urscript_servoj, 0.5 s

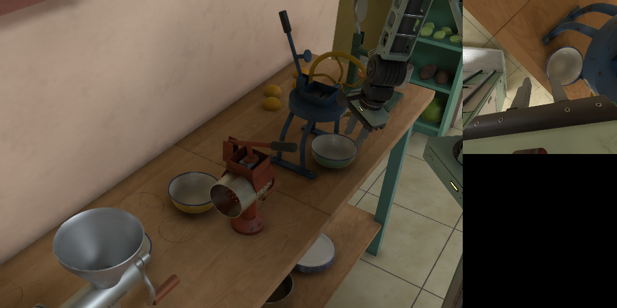R joints 88 45 11 132 13 -10 -113, 318 -512 169, 12 -21 -97, 31 -92 23, 35. Torso joints 904. Camera 846 587 956, -14 -80 -59, -99 16 2
servoj([1.5357, 0.7781, 0.1848, 2.3118, 0.2240, -0.1709, -1.9735])
rq_move(174)
set_torso([0.904])

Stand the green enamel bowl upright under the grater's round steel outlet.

servoj([1.6788, 0.9957, 0.1971, 2.1553, 0.0535, -0.2595, -2.1609])
set_torso([0.905])
